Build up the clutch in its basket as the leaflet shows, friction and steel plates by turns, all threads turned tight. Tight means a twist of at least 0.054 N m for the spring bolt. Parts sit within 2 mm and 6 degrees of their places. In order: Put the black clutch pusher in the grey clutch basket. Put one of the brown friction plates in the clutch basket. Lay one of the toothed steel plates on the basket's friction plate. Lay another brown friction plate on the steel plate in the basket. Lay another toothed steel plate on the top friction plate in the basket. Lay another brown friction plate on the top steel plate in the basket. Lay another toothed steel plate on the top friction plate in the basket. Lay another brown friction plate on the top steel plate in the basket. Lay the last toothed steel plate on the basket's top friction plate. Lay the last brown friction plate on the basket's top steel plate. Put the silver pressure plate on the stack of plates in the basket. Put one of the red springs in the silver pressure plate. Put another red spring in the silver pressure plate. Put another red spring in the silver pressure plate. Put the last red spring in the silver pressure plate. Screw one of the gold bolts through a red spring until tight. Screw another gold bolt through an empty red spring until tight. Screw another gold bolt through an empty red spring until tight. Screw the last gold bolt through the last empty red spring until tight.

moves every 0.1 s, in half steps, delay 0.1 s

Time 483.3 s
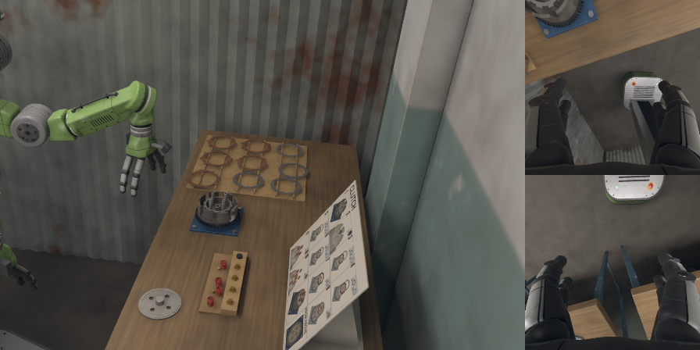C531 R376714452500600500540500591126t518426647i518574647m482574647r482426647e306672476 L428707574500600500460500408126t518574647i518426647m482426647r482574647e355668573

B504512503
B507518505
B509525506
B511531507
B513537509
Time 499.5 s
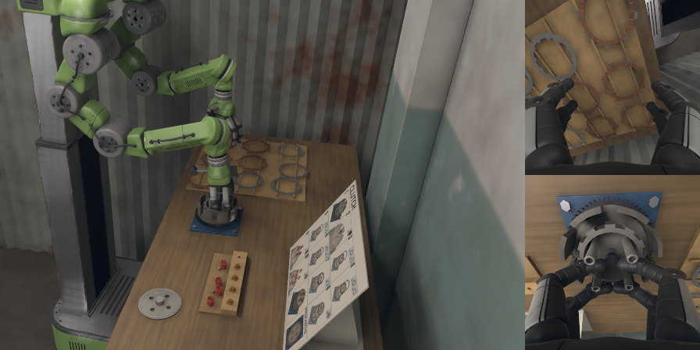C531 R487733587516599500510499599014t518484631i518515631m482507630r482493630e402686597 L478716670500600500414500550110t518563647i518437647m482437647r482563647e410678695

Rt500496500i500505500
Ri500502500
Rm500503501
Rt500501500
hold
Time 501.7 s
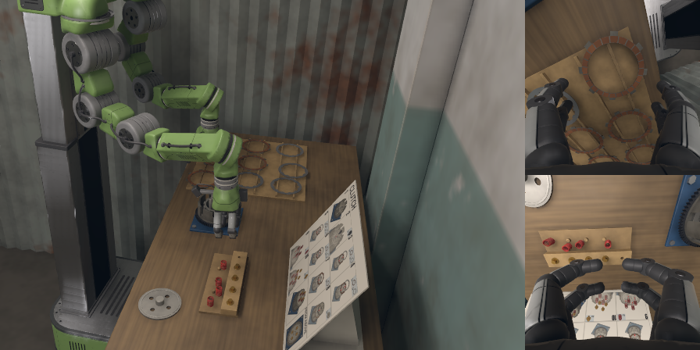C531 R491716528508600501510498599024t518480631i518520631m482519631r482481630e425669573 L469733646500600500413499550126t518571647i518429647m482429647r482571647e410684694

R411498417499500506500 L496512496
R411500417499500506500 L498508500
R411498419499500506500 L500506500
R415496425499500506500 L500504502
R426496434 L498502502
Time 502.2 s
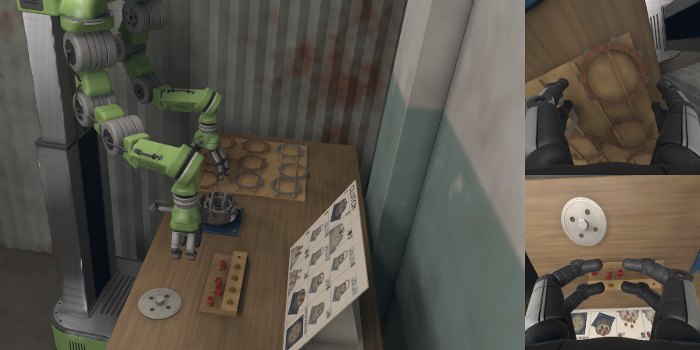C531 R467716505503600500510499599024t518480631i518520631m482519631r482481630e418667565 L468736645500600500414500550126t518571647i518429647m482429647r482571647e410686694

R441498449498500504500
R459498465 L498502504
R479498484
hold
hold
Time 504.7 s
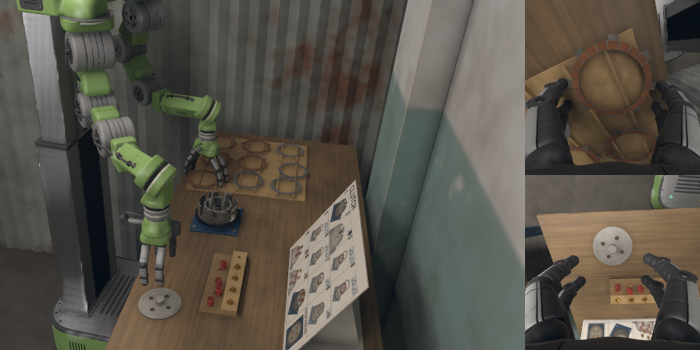C531 R453716492500600500510500599089t518445647i518550647m482552647r482450647e414665558 L468743645499600500413499549126t518571647i518429647m482429647r482571647e409688695

Rt500508500i500488500m500489500r500512500
Rt500508500i500488500m500489500r500512500
Rt500508500i500488500m500488500r500512500
Rt500509500i500488500m500488500r500512500
Rt500510500i500489500m500488500r500510500 Lt500498500i500501500
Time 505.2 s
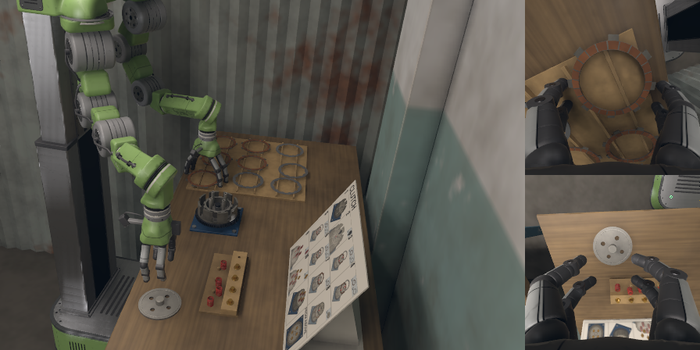C531 R453716492500600500510500599060t518457647i518533647m482535647r482468647e414665558 L468743645500600500413500549126t518571647i518429647m482429647r482571647e409688695

Rt500512500i500495500m500494500r500505500 Li500505502
Rt500512500i500495500m500494500r500504500 Lt500493502i500507502
Ri500499500m500498500r500501500 Lt500493502i500507502
Rt500502499i500492498m500491498r500508498 Lt500492502i500507502
Rt500502500i500499500m500498500r500501500 Lt500491503i500508502
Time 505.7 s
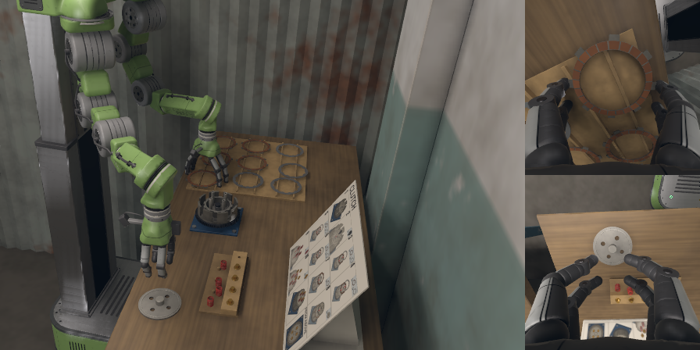C531 R453716492500600500510500599036t518473647i518525647m482525647r482476647e414665558 L468743645500600500413500549120t518567648i518432648m482429647r482571647e409688695

Rt500503499i500497499m500496499r500503499 Lt500489503
Rt500500501i500502501m500502501r500497501 Lt500489503i500508502
Rt500500501m500501500r500498500
Rt500503500i500495499m500495499r500505499
Rt500503500i500501500m500501500r500499500
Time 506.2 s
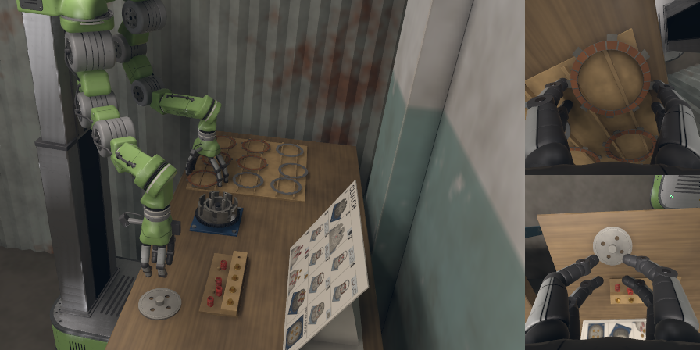C531 R453716492500600500510500599033t518474647i518523647m482522647r482477646e414665558 L468743645499600500413499549118t518564649i518430647m482429647r482571647e409688695

hold
hold
L502476498
L503448488500502500500
L509432465500508500500
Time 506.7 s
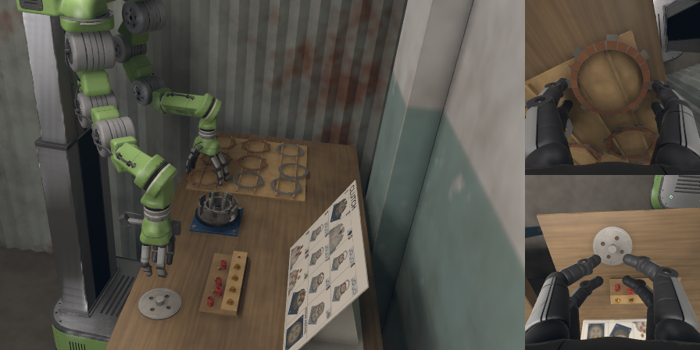C531 R453716492500600500510500599031t518476647i518523646m482523646r482477646e414665558 L468740644500600500413500550118t518564649i518429647m482429647r482571647e410687695

L517428442500512500500
L525428422500516500500
L528436409500518500500
L532452401500520500500
Re500498500 L531468395498520500500e561476414
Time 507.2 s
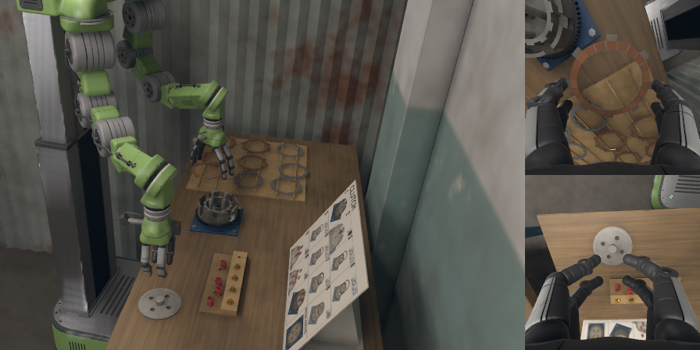C531 R453716492500600500510500599031t518476647i518523646m482523646r482477646e414665558 L474722625500600501421499561118t518564649i518429647m482429647r482571647e422678682

L533482393498520500500
L533492393498520500500
L531502399498520498500
L527514411496518498500
L517528440496512498500
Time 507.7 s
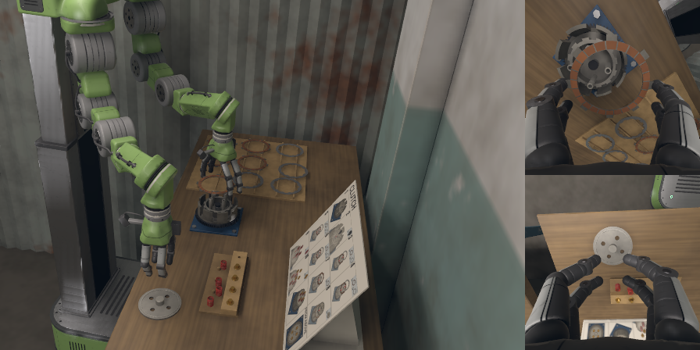C531 R453716492500600500510500599031t518476647i518523646m482523646r482477646e414665559 L483720597499600502433498574118t518564649i518429647m482429647r482571647e437671659

L508536471
L501532494498502498500
L500522502
L498510504
L498506504498500498500
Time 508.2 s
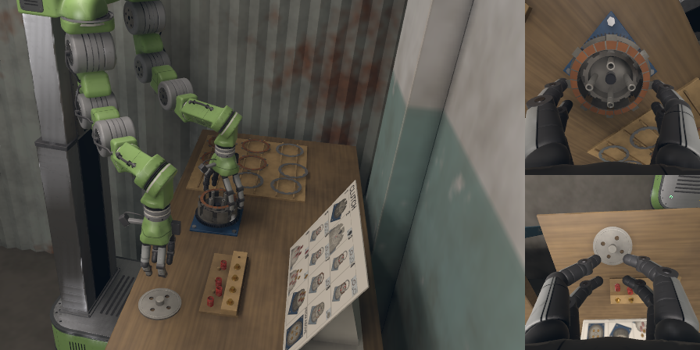C531 R453716493500600500510500599031t518476647i518523646m482523646r482477646e414665559 L485727591499600501436498577118t518564649i518429647m482429647r482571647e440671652

hold
hold
hold
hold
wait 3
L498498504
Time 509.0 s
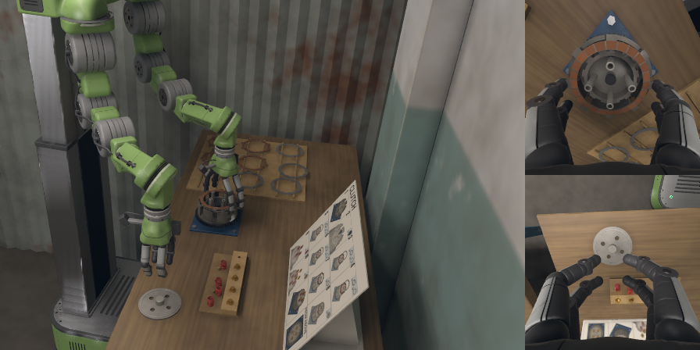C531 R453716492500600500510500599031t518476647i518523646m482523646r482477646e414665559 L485728591500600501436499577118t518564649i518429647m482429647r482571647e440672653

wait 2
L498498502
hold
L498498502500498502500
L498500502502498504500
L498502502
L498506502
L498512502
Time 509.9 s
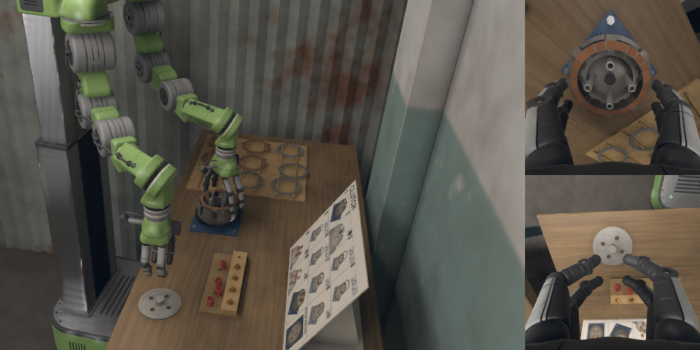C531 R453716492500600500510500599031t518476647i518523646m482523646r482477646e414665559 L485728591498600502436497577118t518564649i518429647m482429647r482571647e441671652

L498518504
L498522502
L498524502
L498522502
L498518504
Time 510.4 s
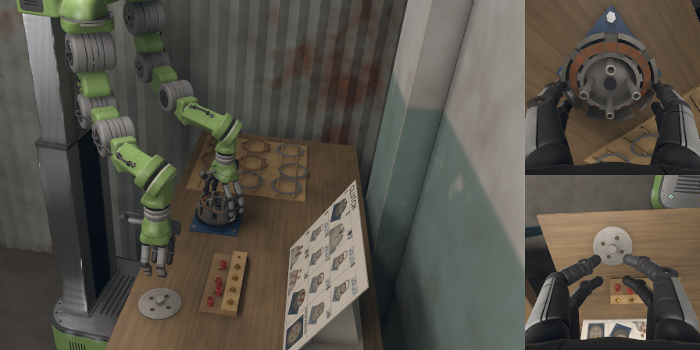C531 R453716492500600500510500599031t518476647i518523646m482523646r482477646e414665559 L485733591498600502436497577118t518564649i518429647m482429647r482571647e441673652

L498512502
L498506502
hold
hold
Lt500502500i500498499
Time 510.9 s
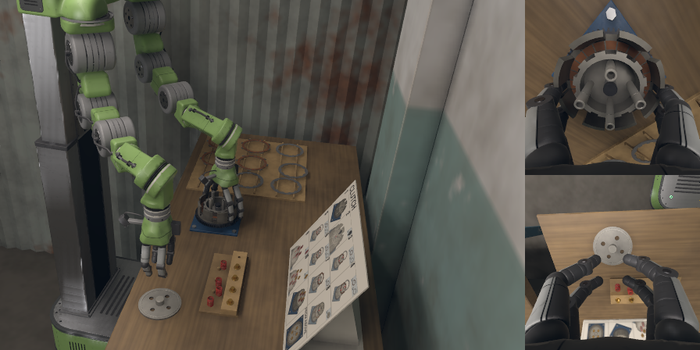C531 R453716492500600500510500599031t518476647i518523646m482523646r482477646e414665559 L485737591498600502436497577119t518564649i518429647m482429647r482571647e440674652

Lt500499501
Lt500497502i500498500
Lt500495502i500501501
hold
Lt500500501
Lt500503499
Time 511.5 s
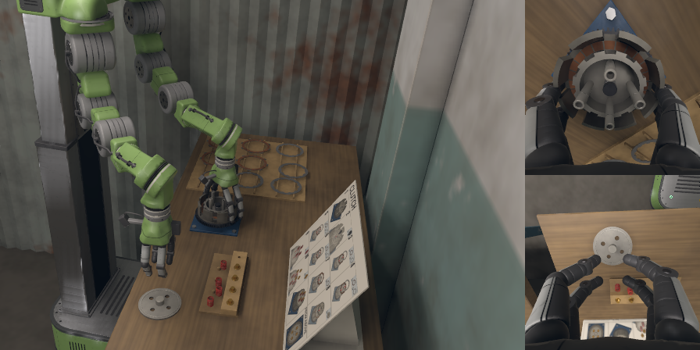C531 R453716492500600500510500599031t518476647i518523646m482523646r482477646e414665559 L485737591498600502436497577121t519563651i518426646m482429647r482571647e440674652

Lt500507498
Lt499511496i500502501
Lt499511496i500501501
Lt500502499
Lt500496501i500499500
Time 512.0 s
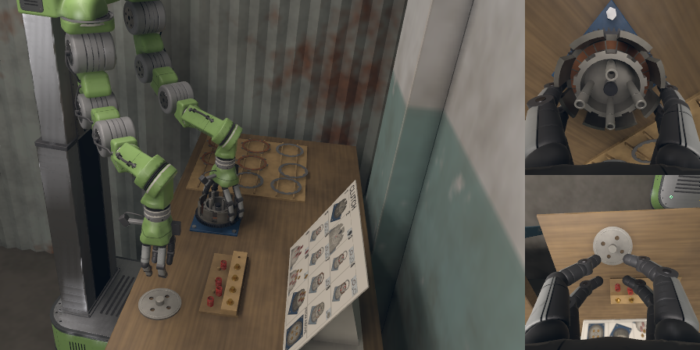C531 R453716492500600500510500599031t518476647i518523646m482523646r482477646e414665559 L485736591498600502436497577126t518575647i518427647m482429647r482571647e441674652

L498496504t501496500m500503500r500497500
L498474504t500496499m500505500r500495500
L498450504500498500500t500497499
L504434518500494500500t500496500e503484506
L509436537500488500500t500499501i500504502m500502501r500498501e504490518
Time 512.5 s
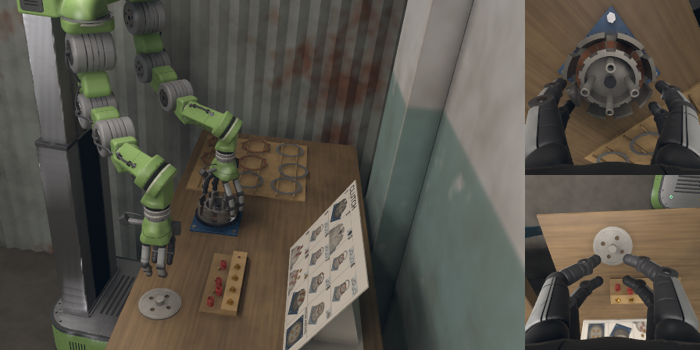C531 R453716492500600500510500599031t518476647i518523646m482523646r482477646e414665559 L485730591498600502435497576126t518569647i518426646m482434647r482566647e440672652

L522466570500478500500t500496501i500511503m500509502r500491502
L535502601500470500500t500499500i500505500m500500499r500500499
L540522617500466500500t500499499m500498499r500502499
L542524619500464500500i500500498
L540524617500464500500t500498500i500502500m500503501r500497501
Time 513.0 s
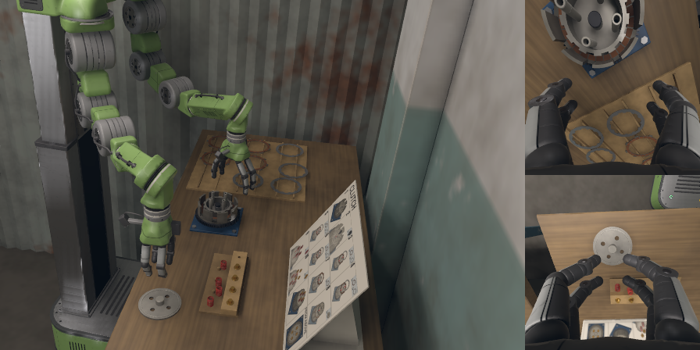C531 R453716493500600500510500599031t518476647i518523646m482523646r482477646e414664559 L494726614499600500419499558117t518566647i518433647m482435647r482565647e439675665

L538524615502464498500t500500499i500501500m500499500r500501500
L536522611502464498500t500501500e494522547
L533522604502468498500e497520540
L527520584502474500500e501514530
Re502498498 L519518561502482500500e502510520
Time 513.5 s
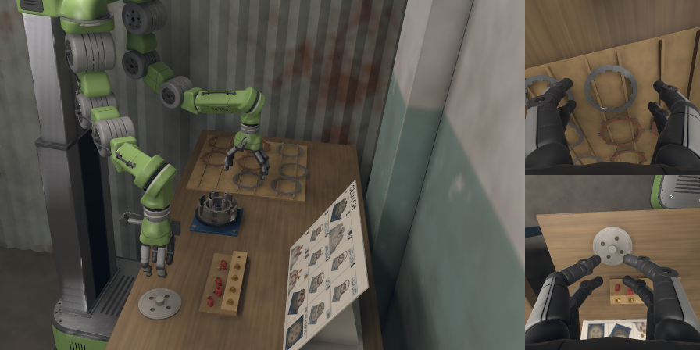C531 R453716492500600500510500599031t518476647i518523646m482523646r482477646e414665558 L503732643499600499405500530116t518567647i518434647m482434647r482566647e437681679

L511518535502490498500t500499500
L503516514
L498510504500498500500
L498504500
L498502502
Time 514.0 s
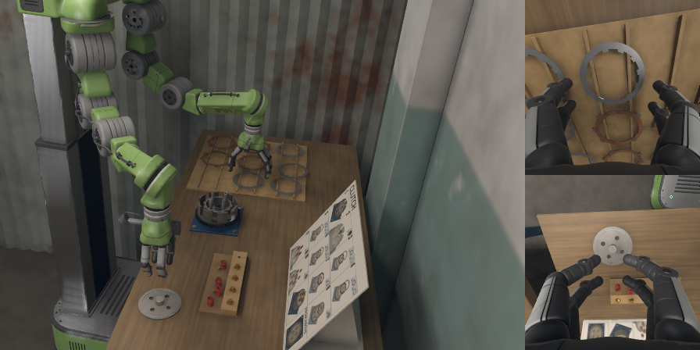C531 R453716492500600500510500599031t518476647i518523646m482523646r482477646e414665558 L506736649499600500403499523115t518566647i518434647m482434647r482566647e437683682

hold
hold
hold
L498514502
L498528502
L500530502
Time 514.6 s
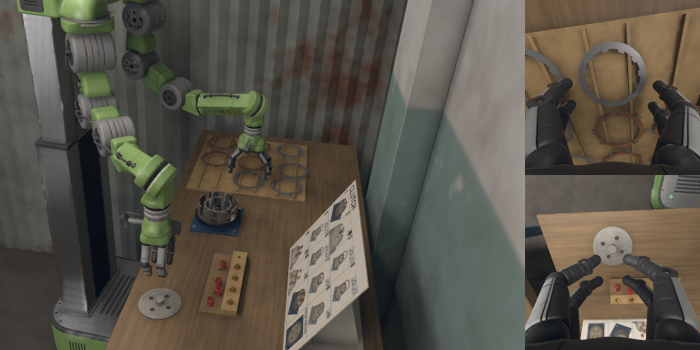C531 R453716492500600500510500599031t518476647i518523646m482523646r482477646e414665558 L506739649499600500403499523115t518566647i518434647m482434647r482566647e437683682

L500520502
L498512502
L498506502
L498502500
hold
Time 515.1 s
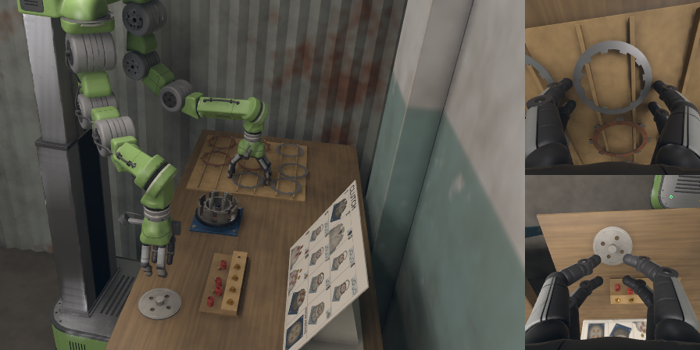C531 R453716492500600500510500599031t518476647i518523646m482523646r482477646e414665558 L506743649499600500403499523115t518566647i518434647m482434647r482566647e437685682

L498500502
hold
Lt500498500i500501500
Lt500493502i500502500
Li500507502
Lt500494501i500507502
Li500508502
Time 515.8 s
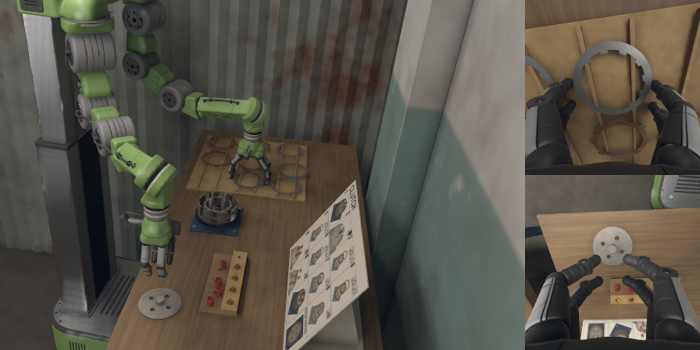C531 R453716492500600500510500599031t518476647i518523646m482523646r482477646e414665558 L506743649500600500403500523108t518561648i518437648m482434647r482566647e437685682

Lt500497500
Lt500496501
Lt500495501
Lt501494501
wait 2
L496476496
L491452485
L480440454500496500500
L466444427500494500500
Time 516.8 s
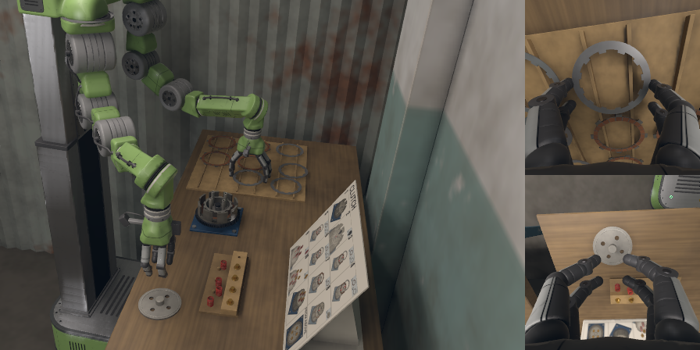C531 R454716492500600500510500599031t518476647i518523646m482523646r482477646e414665558 L505738647500600500403500523105t519559648i518437648m482434647r482566647e436683682

L458446409500492500500
L458450403500492500500
Re502498500 L457452401500492502500e508470451
L455454401498492502500
L455462397498492500500
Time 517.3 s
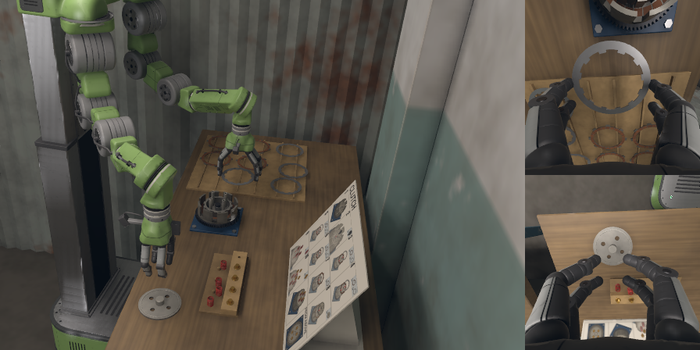C531 R453716492500600500510500599031t518476647i518523646m482523646r482477646e414665559 L495725623500600501401500517105t519559648i518437648m482434647r482566647e437675672

L453474398498492500500
L455490401498492500500
L460506411498494500500
L471524440498496500500
L485536469498498500500
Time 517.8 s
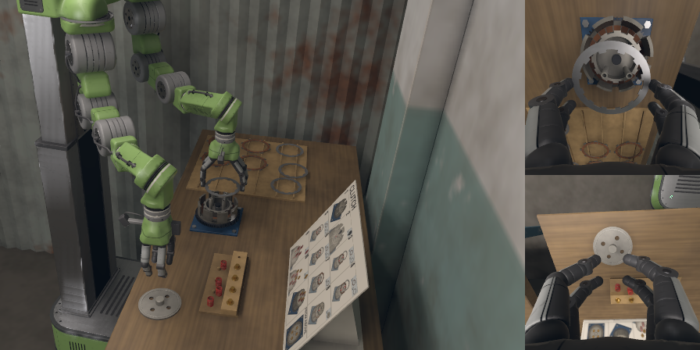C531 R453716492500600500510500599031t518476647i518523646m482523646r482477646e414664559 L484720596500600501400500509105t519559648i518437648m482434647r482566647e438668657

L495532492
L498520502
L498510504
L498506502
hold
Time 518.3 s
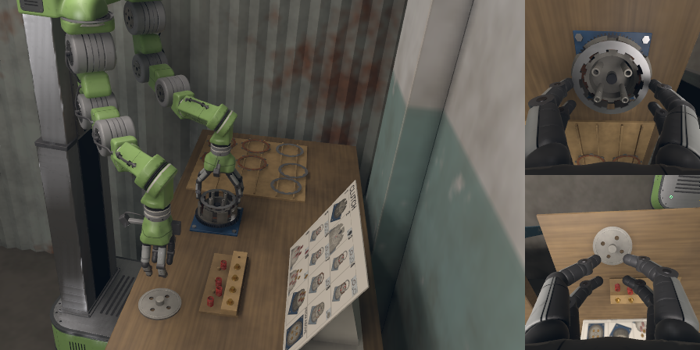C531 R453716493500600500510500599031t518476647i518523646m482523646r482477646e414664559 L482727592499600500400499508105t519559648i518437648m482434647r482566647e438670655

hold
hold
hold
L498498504
L498500504500502500500
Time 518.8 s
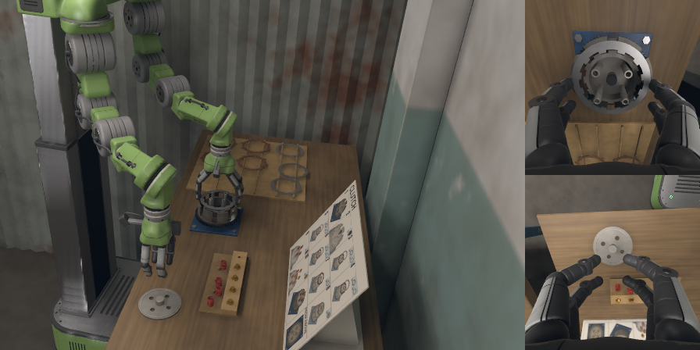C531 R453716492500600500510500599031t518476647i518523646m482523646r482477646e414664559 L482727592500600500400500508105t519559648i518437648m482434647r482566647e438670655

L498502502
L498506502
L498508502
L498512502
L498516502
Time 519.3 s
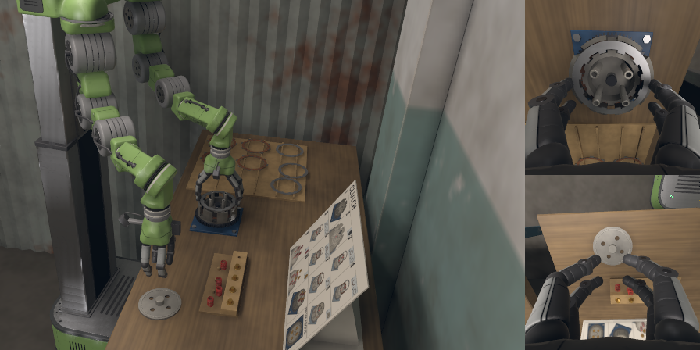C531 R453716492500600500510500599031t518476647i518523646m482523646r482477646e414664559 L482729592499600500400499509105t519559648i518437648m482434647r482566647e438671655

L498520502
L498518502
L498512502500500498500
L498508502
L498506502
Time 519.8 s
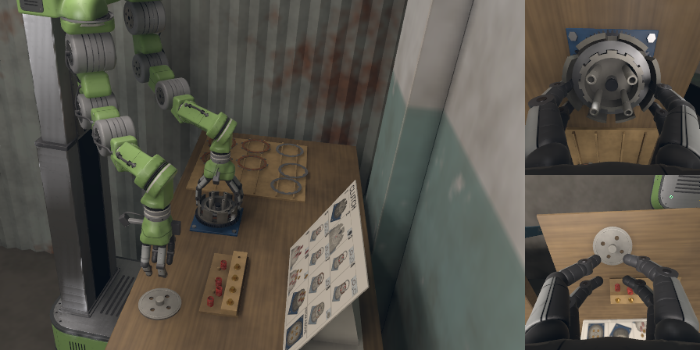C531 R453716492500600500510500599031t518476647i518523646m482523646r482477646e414664559 L482733592500600500400500509105t519559648i518437648m482434647r482566647e437672655

hold
hold
Lt500500501i500499500
Lt500497502i500500501
Lt500495502i500501501
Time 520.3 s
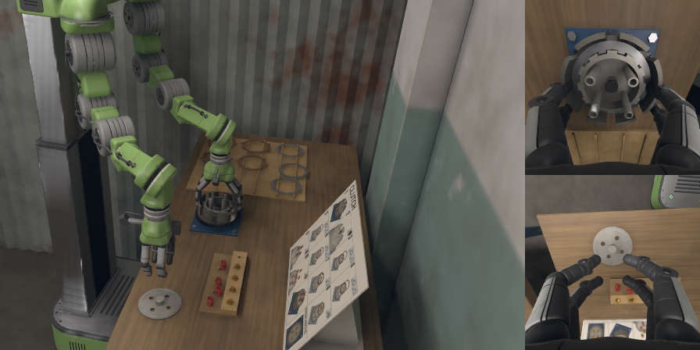C531 R453716492500600500510500599031t518476647i518523646m482523646r482477646e414664559 L482734592500600500400500509106t519559648i518437648m482434647r482566647e437673655

Lt500496502
Lt500498501i500501501
Lt500500501
Lt501504500i500500501
L498502502t501507498i500497500
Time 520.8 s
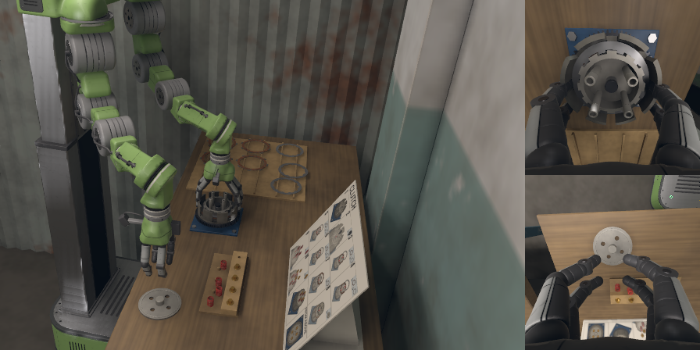C531 R453716492500600500510500599031t518476647i518523646m482523646r482477646e414664559 L482734592500600500400500509107t519559650i518435649m482434647r482566647e437673655

Lt501511497i500494499
Lt501511496i500495498
Lt500509497i500499499
Lt499503499i500498499
L498494502t498499500i500498499m500495500r500505500
